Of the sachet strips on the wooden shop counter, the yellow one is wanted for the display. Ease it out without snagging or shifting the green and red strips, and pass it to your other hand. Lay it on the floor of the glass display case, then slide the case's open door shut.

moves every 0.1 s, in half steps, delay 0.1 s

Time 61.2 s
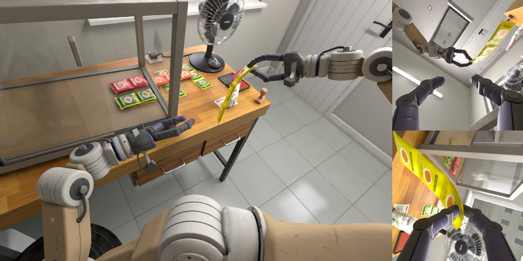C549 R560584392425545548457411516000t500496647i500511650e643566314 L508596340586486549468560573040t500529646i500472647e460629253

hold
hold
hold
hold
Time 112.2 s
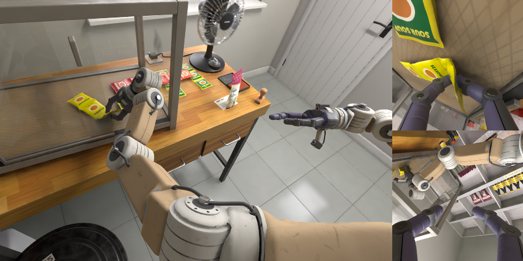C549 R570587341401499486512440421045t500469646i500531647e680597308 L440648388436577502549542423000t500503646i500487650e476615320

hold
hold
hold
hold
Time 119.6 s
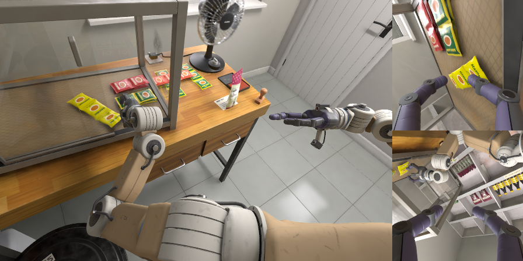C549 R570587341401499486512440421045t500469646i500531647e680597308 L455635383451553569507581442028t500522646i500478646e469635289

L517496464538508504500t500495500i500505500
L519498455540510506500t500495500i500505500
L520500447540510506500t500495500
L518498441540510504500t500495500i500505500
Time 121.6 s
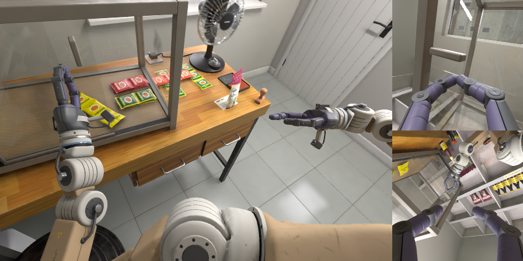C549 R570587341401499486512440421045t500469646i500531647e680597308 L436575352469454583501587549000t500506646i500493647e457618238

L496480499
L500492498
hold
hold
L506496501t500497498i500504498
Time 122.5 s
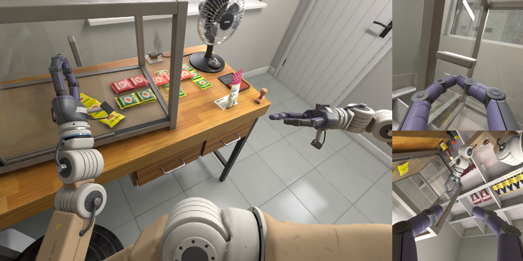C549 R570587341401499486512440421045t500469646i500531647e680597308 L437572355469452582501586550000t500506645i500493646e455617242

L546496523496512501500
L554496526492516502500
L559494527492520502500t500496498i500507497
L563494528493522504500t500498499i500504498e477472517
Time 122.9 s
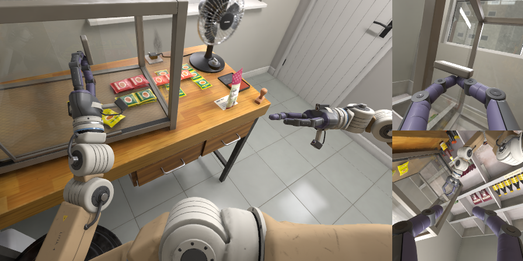C549 R570587341401499486512440421045t500469646i500531647e680597308 L447572360477456587505588547000t500506645i500493646e454617246

L563496528493522504500
L565496529493520504500i500503499
L567496529493520504500
L565494529493520506500
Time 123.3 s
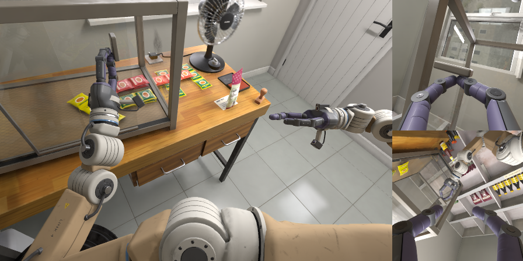C549 R570587341401499486512440421045t500469646i500531647e680597308 L460572367491460591510591541000t500506645i500493646e449612250

L563494530493520506500
L563494530491522508500
L561494528491522508500e479462535
L556496523491520508500e483464534
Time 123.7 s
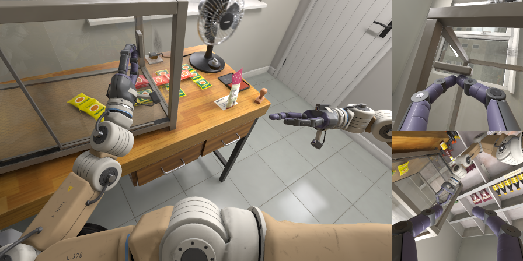C549 R570587341401499486512440421045t500469646i500531647e680597308 L473571374507465593511593534000t500506645i500492646e446608257

L547496519493516506500e486468531
L540496516496510503500
L535494513498506502500
L529496510
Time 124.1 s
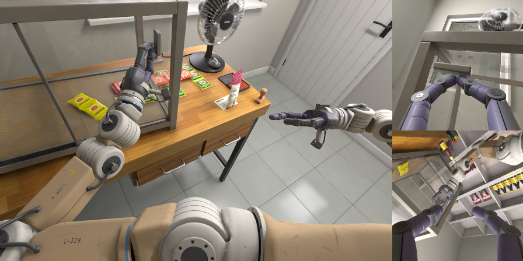C549 R570587341401499486512440421045t500469646i500531647e680597308 L483571379517469594511595529000t500506645i500492646e443601264

L526496509t500499499
L524496507
L526494505t500496498i500509496
L528494507t500487493i500523487
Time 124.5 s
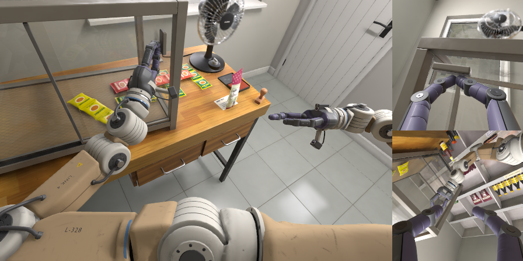C549 R569587341401499486512440421045t500469646i500531647e680597308 L486572381517470594511595529000t500504644i500492647e442599269

L530492506t500480487i500534476
Li500534475
hold
L529490502t500482489i500535476
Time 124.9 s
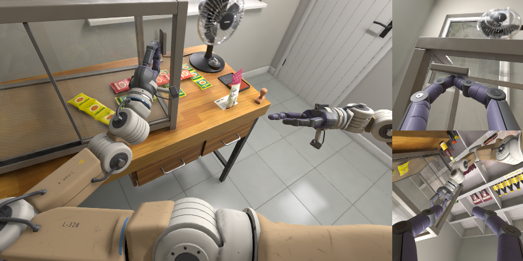C549 R570587341401499486512440421045t500469646i500531647e680597307 L486572381516470594511595529000t500501641i500492646e441598272

Lt500481489
L527490503t500506505i500501502
hold
Li500503501
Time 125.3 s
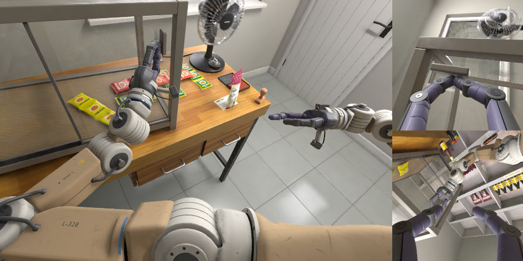C549 R570587341401499486512440421045t500469646i500531647e681597307 L486572381516470594511595529000t500501642i500490647e442597272

Lt500503502i500510496
L530490506t500493497i500525487
Lt500485491i500537476
L534492507t500482489i500539473
L537494509i500538474
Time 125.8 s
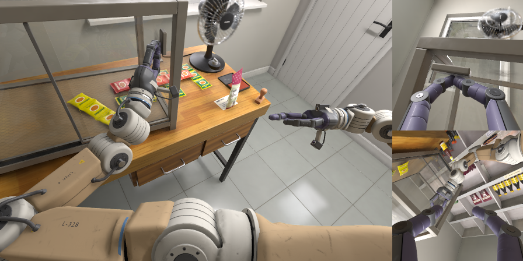C549 R570587341401499486512440421045t500469646i500531647e681597307 L486572381515469594511595529000t500501642i500491647e442597272

L539494510
L543494512
hold
L544494513
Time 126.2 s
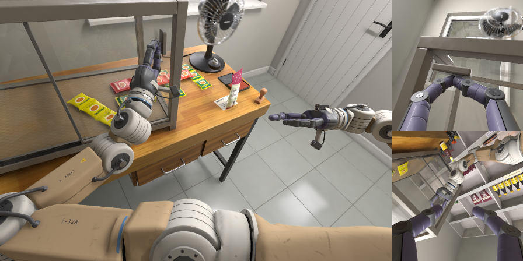C549 R569587340401499486512440421045t500469646i500531647e681598307 L486571381514469594512595530000t500500641i500492646e441596274

hold
hold
hold
L541496510
L534496505
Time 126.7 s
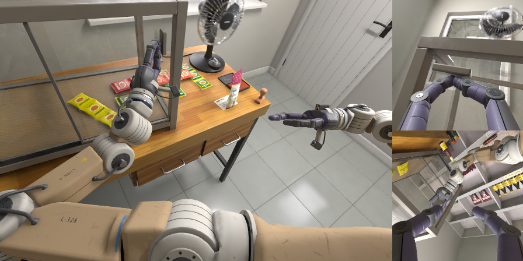C549 R569587340401499486512440421045t500469646i500531647e681598307 L486571381514469594513595530000t500500641i500492646e441596275

L524496497
L512496487
L499498478
L488500470501506504500t500484490i500537475
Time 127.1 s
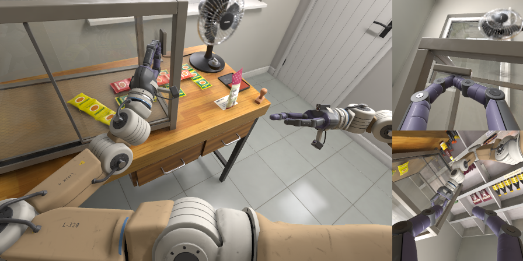C549 R571587341401499486512440421045t500469646i500531647e681598307 L486571380516469594512595529000t500500641i500492646e442599271

L478506462502506502500t500495496i500525485
L473512457506508499500t500516503i500498497e520542441
L482516455508510500500t500530505i500478500e522540447
L499516457509512502500t500529504i500474501e519528455
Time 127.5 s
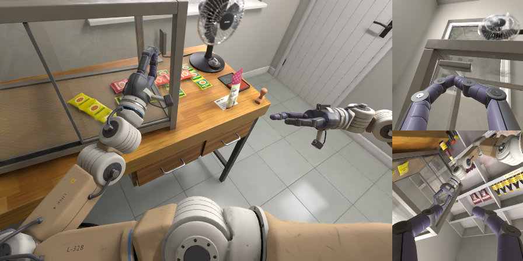C549 R570587341401499486512440421045t500469646i500531647e680597308 L484573373521468592512595530000t500504642i500493646e445606259

L512520459507512503500e519520461
R508498498 L517522462506514501500t500508500e521528465
L514522467504512501500e525534470
L510518471504510501500
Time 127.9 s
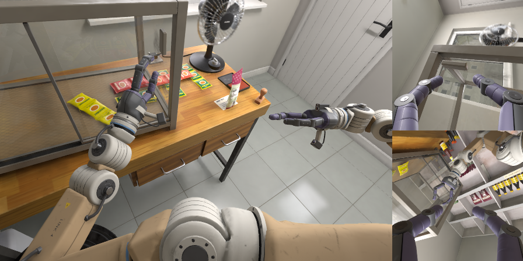C549 R570587341401499486512440421045t500469646i500531647e680597308 L485578365529463588514593534047t500533646i500469647e449612249

L508514478502508502500
L505508485
hold
hold
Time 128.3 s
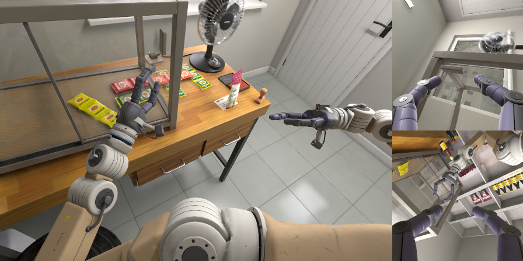C549 R570587341401499486512440421045t500469646i500531647e680597308 L486581361534462586515593535050t500534646i500467647e453615244

L504496497
hold
R501496496 L504496497502500500500
hold
hold
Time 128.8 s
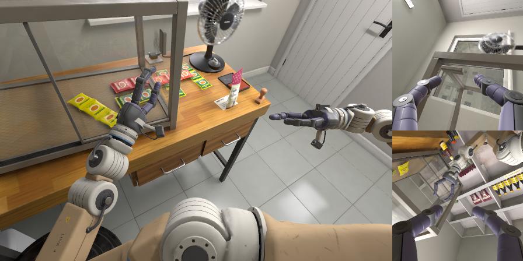C549 R570587341401499486512440421045t500469646i500531647e680597308 L487581360534462586515592535050t500534646i500467647e453615244

hold
hold
hold
hold
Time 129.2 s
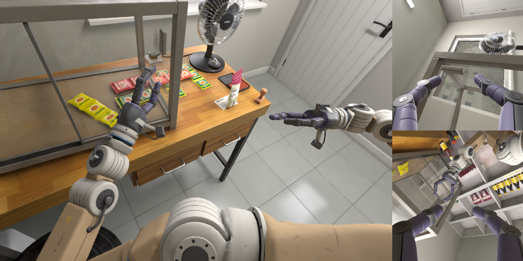C549 R570587341401499486512440421045t500469646i500531647e680597308 L487581361534462586515592535050t500534646i500467647e453616245

hold
hold
hold
hold
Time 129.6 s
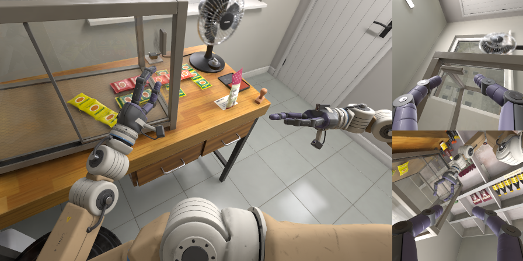C549 R570587341401499486512440421045t500469646i500531647e680597308 L487581361534462586515592535050t500534646i500467647e453616245

done
